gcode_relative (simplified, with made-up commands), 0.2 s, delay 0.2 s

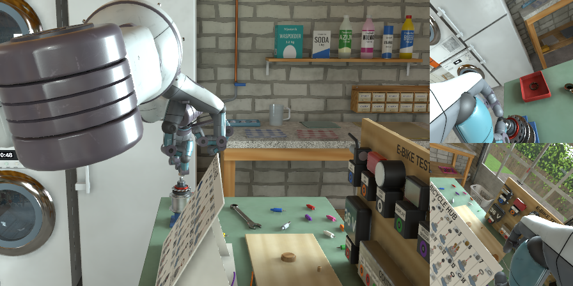R 541 -101 350, 0 -1 -100, 98 20 0, 25, tips 24 26 133, 25 90 135, 9 54 93. L 580 467 159, -1 0 -100, 18 -98 0, 3, tips 24 -40 134, 27 -71 136, 9 -55 78. Base. Camera 389 -1052 584, 19 96 -21, 98 -19 1

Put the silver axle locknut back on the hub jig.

T1 G91 G1 X0.0 Y0.0 Z0.0 A0.0 B0.0 C0.0 S25.3
T2 G91 G1 X0.3 Y0.1 Z-3.0 A0.0 B0.0 C0.0 S0.0
